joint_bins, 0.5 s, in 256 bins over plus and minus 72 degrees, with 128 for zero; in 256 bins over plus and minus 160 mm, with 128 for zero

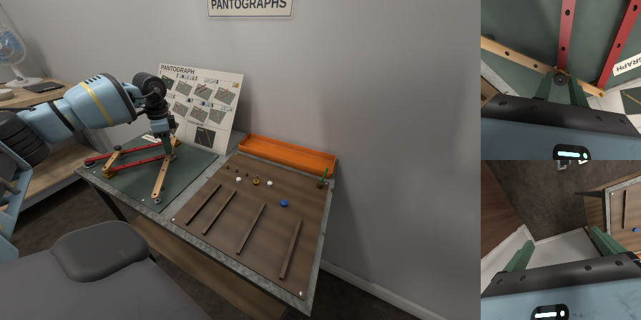R joints 154 48 -88 120 -59 101 -104, 384 -198 228, 0 0 -100, 0 100 0, 110. L joints 117 76 -79 85 -92 96 152, 490 553 54, -1 0 -100, 59 81 0, 32. Torso joints 330. Base. Head 34 39. Camera 209 48 416, 64 44 -63, 56 -83 0

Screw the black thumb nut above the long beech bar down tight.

128 128 128 128 128 128 128 255 128 128 128 128 128 128 127 1 128 128 128 128 128 128
